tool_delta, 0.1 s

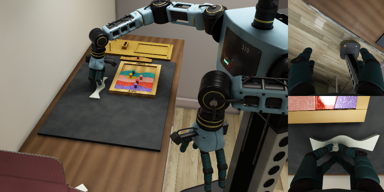R -201 817 1249, -10 99 2, -16 0 -99, 7, tips 19 -12 130, 19 11 131, -19 7 130, -19 -4 130. L 157 594 541, 0 100 0, -34 0 94, 112, tips 19 66 131, 19 -66 131, -19 -66 131, -19 66 131. Base. Camera 858, 1 58 81, 100 -2 0

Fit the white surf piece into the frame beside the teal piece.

R499499475500500501493t500512495i500482491m500484492r500517491 L500500500 B500500500
